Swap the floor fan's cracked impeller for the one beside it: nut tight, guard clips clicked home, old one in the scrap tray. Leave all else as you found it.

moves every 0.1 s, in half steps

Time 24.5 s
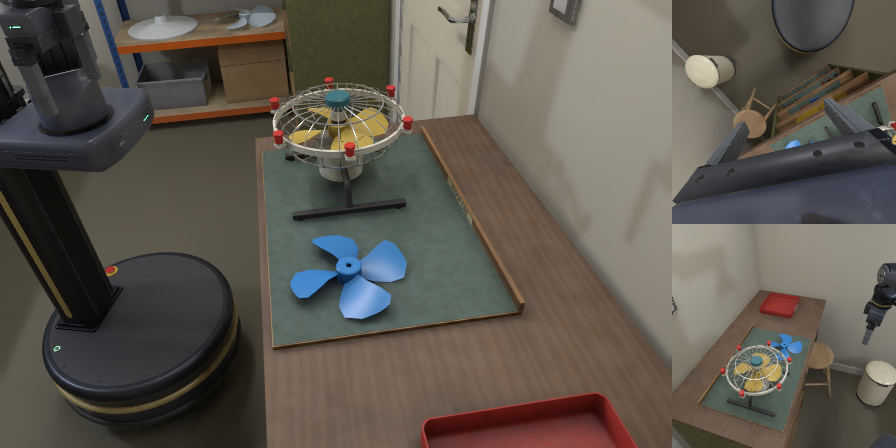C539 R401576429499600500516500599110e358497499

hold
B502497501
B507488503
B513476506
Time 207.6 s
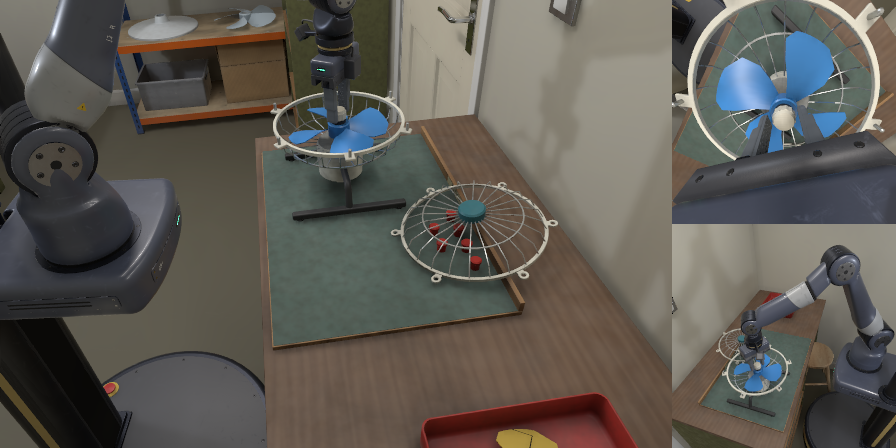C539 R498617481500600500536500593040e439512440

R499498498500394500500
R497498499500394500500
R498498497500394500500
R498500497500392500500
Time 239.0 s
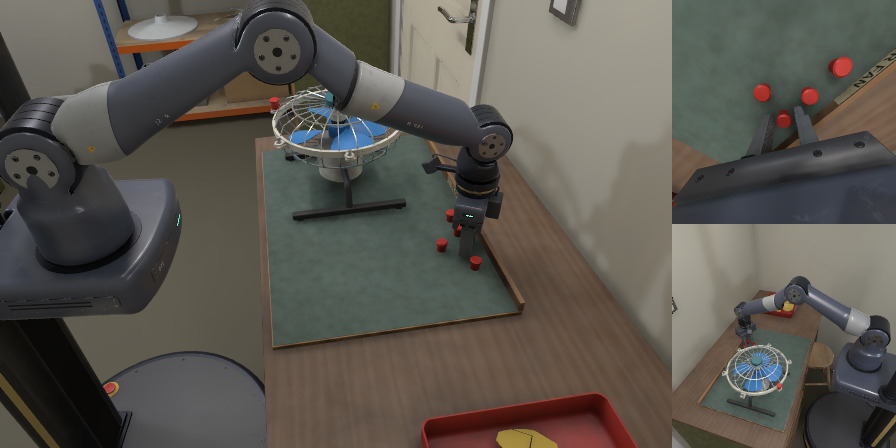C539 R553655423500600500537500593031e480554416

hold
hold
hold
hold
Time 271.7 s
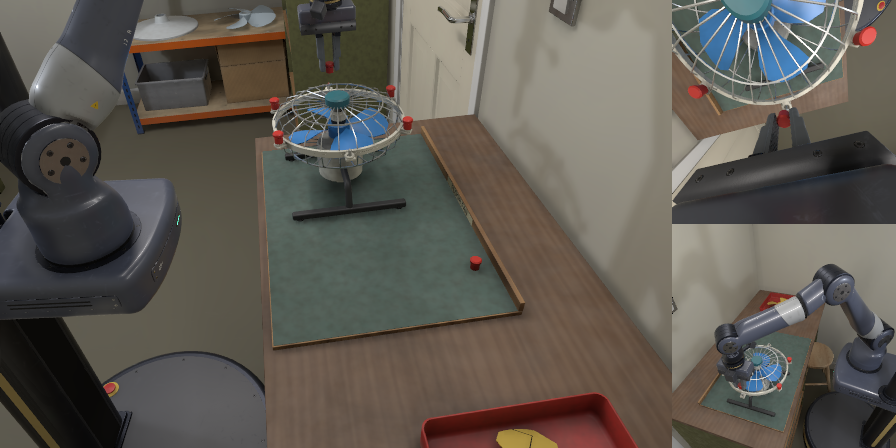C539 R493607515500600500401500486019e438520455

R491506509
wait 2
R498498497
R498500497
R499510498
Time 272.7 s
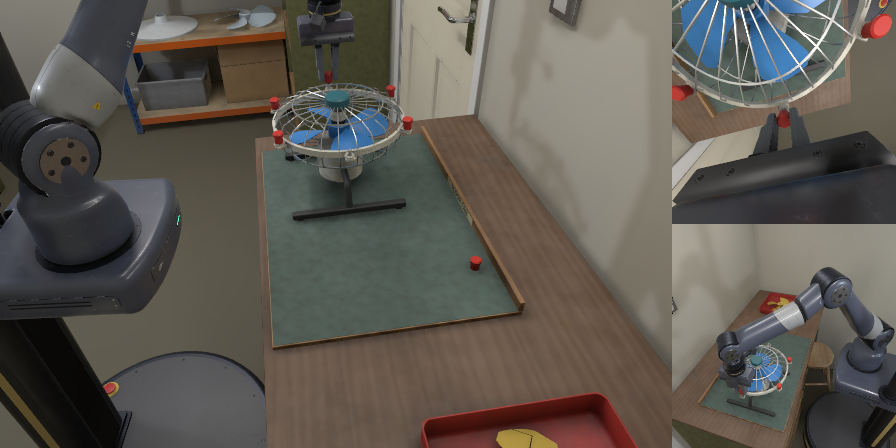C539 R493614516500600500401500486019e439522457

R499520498
R499520498
R499520498
R499520498
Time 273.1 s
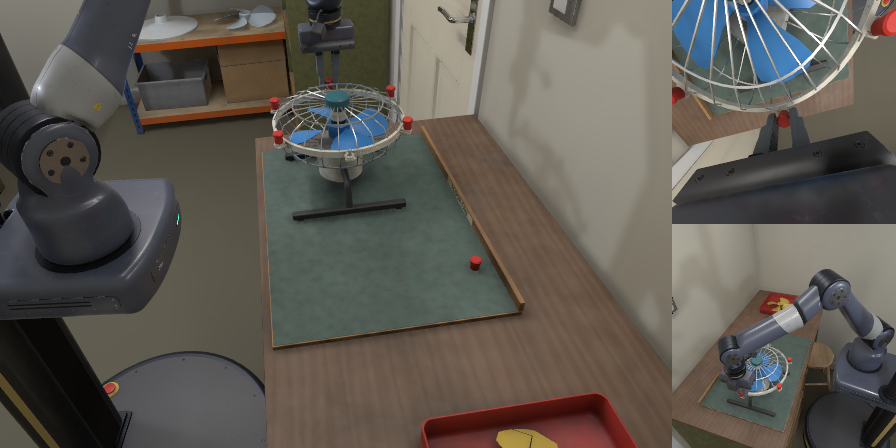C539 R493617516500600500401500486019e440523458

R499526498
R499528498
hold
R498528497
hold
R498524497
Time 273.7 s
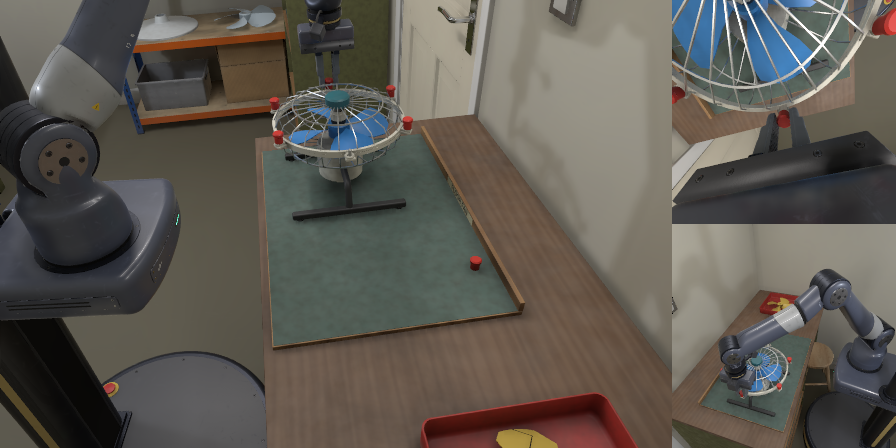C539 R493617516501600501401501486019e440523458

R498510497
R498496497
R498492497
hold
hold
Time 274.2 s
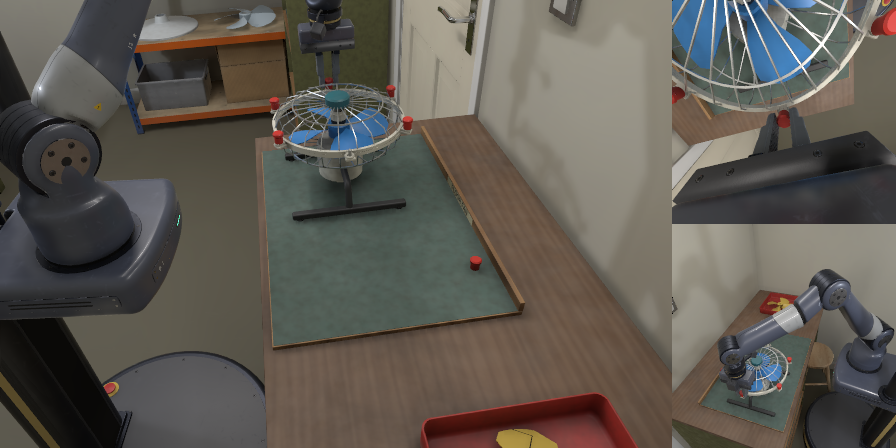C539 R493617516500600500401500486019e440523458

R498492497500500500513
hold
hold
hold
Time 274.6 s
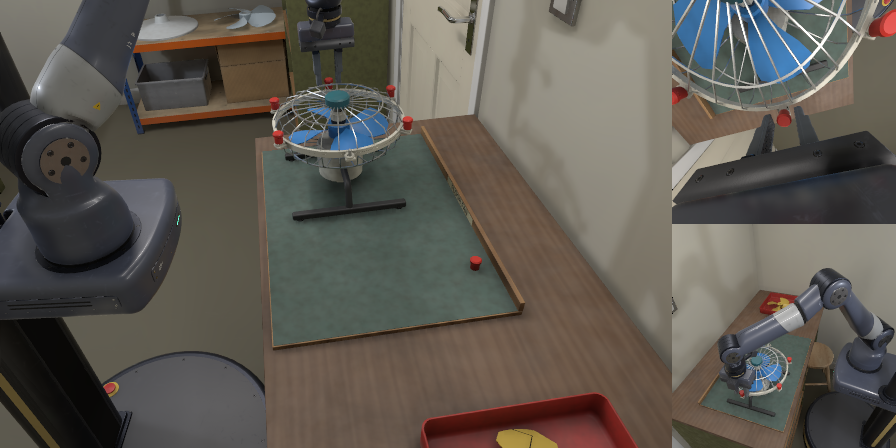C539 R493616516500600501401500486032e439523457

R497492499
R497474499
R503458489
R513446474
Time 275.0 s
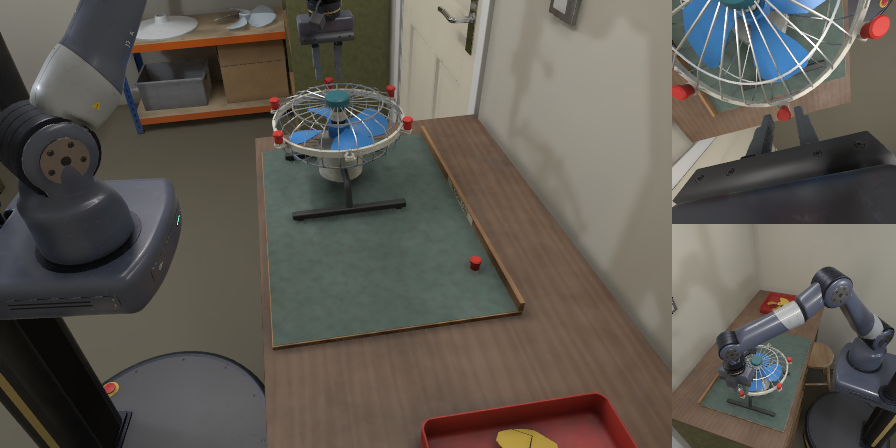C539 R493611515500600500401500486032e439521456

R525450451
R541466426
R550480410
R554486403
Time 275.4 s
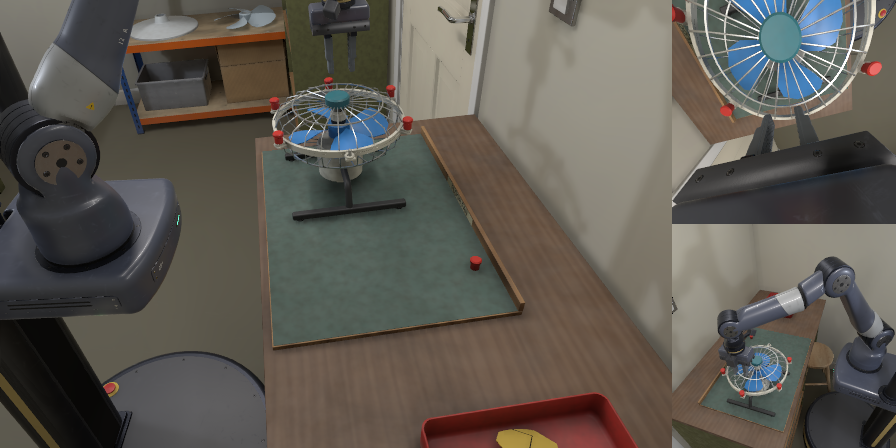C539 R501603501500600501401500486032e440517448

R552490404
R554496403
R554502403
R555510405
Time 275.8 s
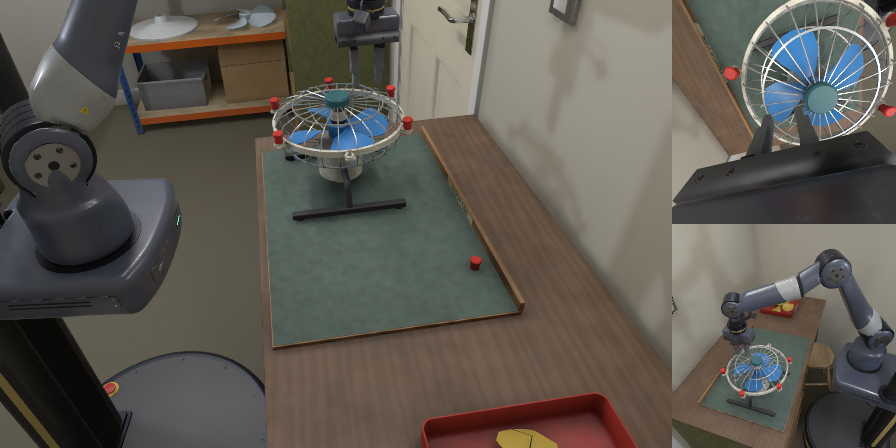C539 R513602481500600501401500486032e444515439

R553518406
R553526406
R550534410
R548540414
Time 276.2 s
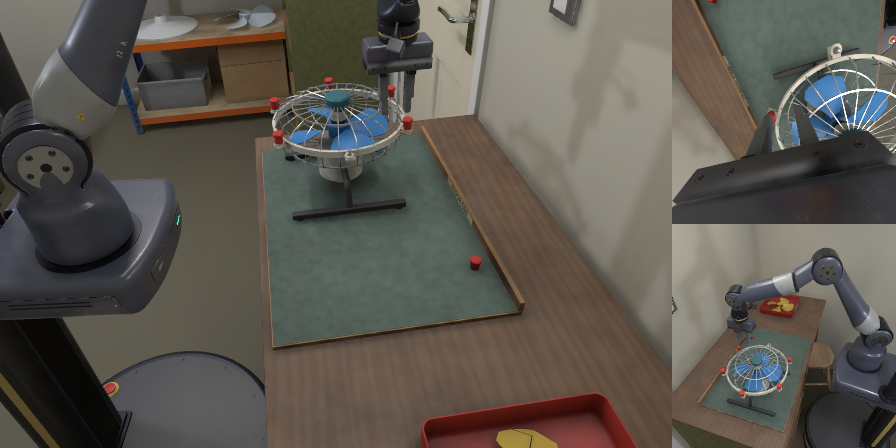C539 R525608461499600501401500486032e452518431

R548546414
R546552415
R545558417
R544560423
